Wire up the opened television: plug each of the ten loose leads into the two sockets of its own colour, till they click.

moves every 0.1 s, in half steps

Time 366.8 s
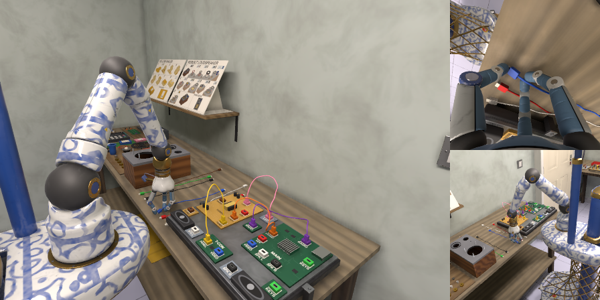C519 R442643477499600499577502563020t500461647i508504646m494502646e424509442

R500500500499500504500m501500499
R502496501491500514500t500501498
R504492501481500523500t500501498
R503488503477498528500t500500499
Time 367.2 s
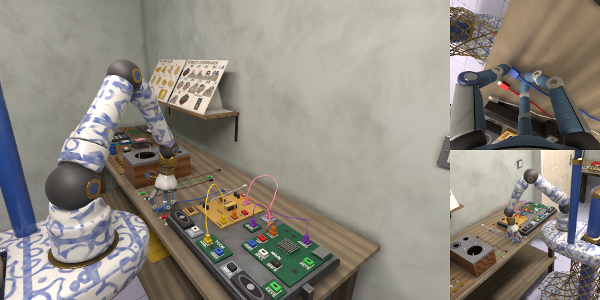C519 R442642477487599489576517562019t500462645i507503646m493503646e429511443

R504484501477498528500t500499501
R504484501476498530500
R504486501476498530500
R504490501476498530500
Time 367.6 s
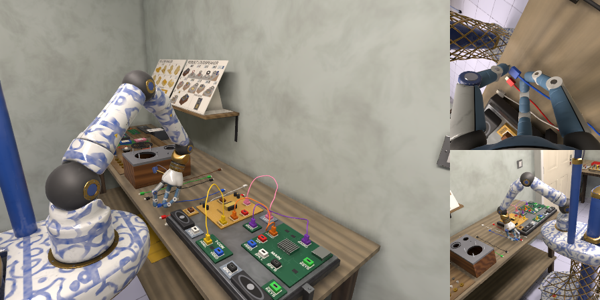C519 R442638477467590472569544558020t500461647i507503646m493503646e437518447

R502492501477500528500
R502494501475500527500
R504494501475498529500
R504496501476498530500
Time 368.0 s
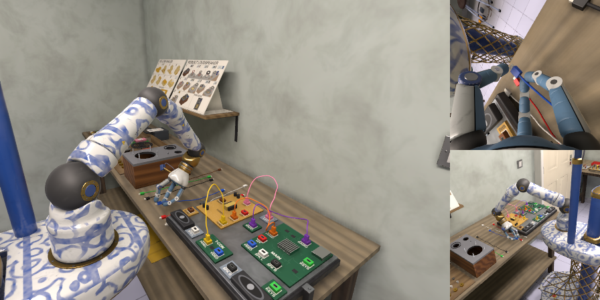C519 R442636477451576458558565550020t500461647i507503646m493503646e445531453

R502500501477498528500
R502502501478500526500
R502502501478500524500
R503500499482500521500
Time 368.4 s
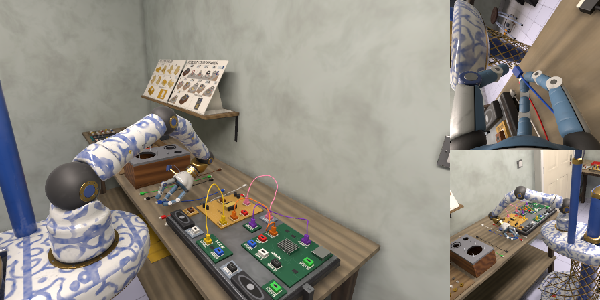C519 R442635477437555445542584536020t500461647i507503646m493503646e451547457

R500502500486498516500
R498502499492500510500
hold
hold
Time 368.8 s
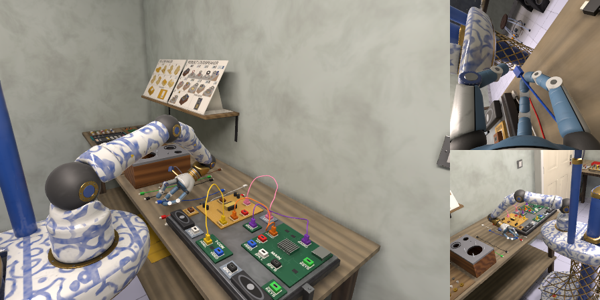C519 R442635477434548442536588532019t500461647i507503646m493503646e453554458

R500500500
Rt500510500
Rt500505503
Rt500505503
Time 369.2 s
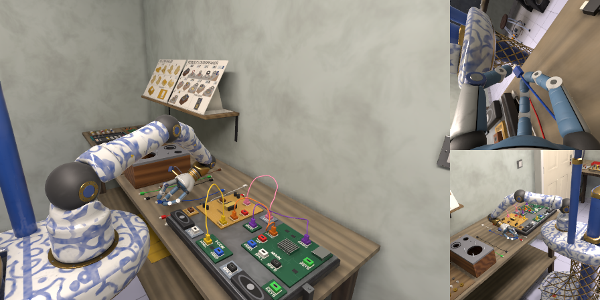C519 R442636477434548442536588532016t500467648i507503646m493503646e453554458

Rt500506503
Rt500508502
Rt500510501
Rt500512499
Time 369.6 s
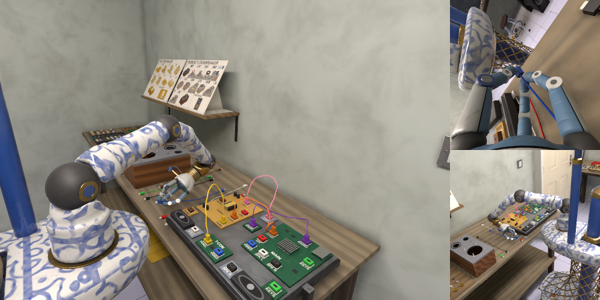C519 R442636477434548442536588532009t500476651i507503646m493503646e453554458

Rt500514497
Rt500514496
Rt500511497
Rt500514495
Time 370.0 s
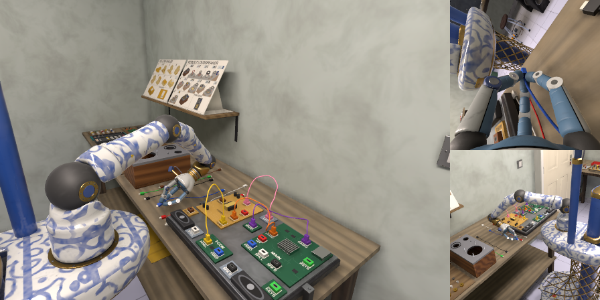C519 R442636477434548442536588532002t500489648i507505646m493503646e453554458

Rt500515493
Rt500515492i496495498
Rt500514492i494492496m502499499
R500496500503500499500t500511492i494489495m503498499
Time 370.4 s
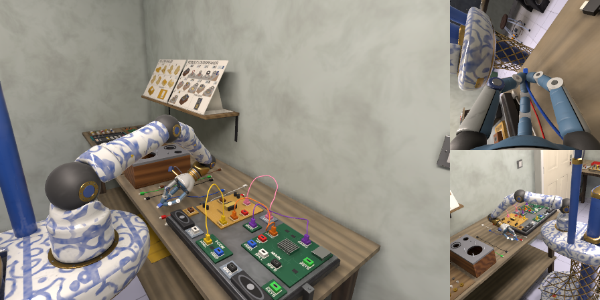C519 R442635477434548442537587532000t500494646i507507647m494504646e453554458

R500480500514500484500t500509493i494487494m504497498
R498460499526500469500t500506494i494486493m505496497
R497442497533500463500
R499430497533498461500e436360449
